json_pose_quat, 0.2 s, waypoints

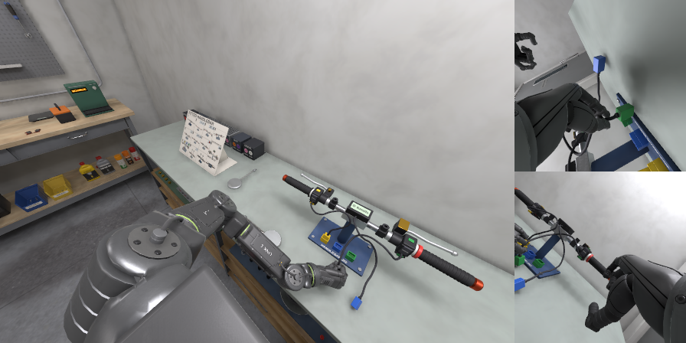R 391 -212 159, 62 17 -77, 74 19 64, 31, tips 12 9 91, 13 69 91, 5 36 62, -8 34 55, -18 32 50. L 484 23 63, 95 1 -31, -1 100 0, 0, tips 12 -30 106, 20 -44 106, 6 -41 105, -9 -36 47, -18 -35 43. Base. Head 43 40. Camera 115 57 692, 56 53 -64, 69 -73 0
{"right": {"position": [0.391, -0.212, 0.159], "rotation": [0.206, 0.575, 0.744, 0.270], "gripper": 0.031, "thumb": [0.012, 0.009, 0.091], "index": [0.013, 0.069, 0.091], "middle": [0.005, 0.036, 0.062], "ring": [-0.008, 0.034, 0.055], "little": [-0.018, 0.032, 0.050]}, "left": {"position": [0.484, 0.023, 0.063], "rotation": [0.587, -0.004, 0.809, 0.004], "gripper": 0.000, "thumb": [0.012, -0.030, 0.106], "index": [0.020, -0.044, 0.106], "middle": [0.006, -0.041, 0.105], "ring": [-0.009, -0.036, 0.047], "little": [-0.018, -0.035, 0.043]}, "base": [0.000, 0.000, 0.000], "head": [0.758, 0.695]}

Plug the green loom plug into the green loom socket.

{"right": {"position": [0.390, -0.212, 0.159], "thumb": [0.013, 0.009, 0.091], "index": [0.013, 0.070, 0.091], "little": [-0.018, 0.032, 0.049]}, "left": {"position": [0.481, 0.024, 0.065], "rotation": [0.535, -0.005, 0.845, 0.003], "thumb": [0.015, -0.050, 0.099], "index": [0.018, -0.033, 0.103], "middle": [0.004, -0.035, 0.102], "little": [-0.018, -0.034, 0.043]}, "base": [0.000, 0.000, 0.001]}
